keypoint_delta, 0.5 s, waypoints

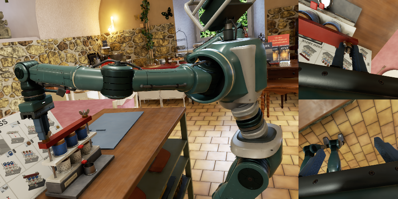R 218 359 1430, 0 100 0, 55 0 84, 110. L -378 260 742, -1 100 0, -16 0 -99, 17. Base. Camera 1341, -3 25 97, 99 13 0

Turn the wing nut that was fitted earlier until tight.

R500500500 L499500500496500519505500480 B500500500
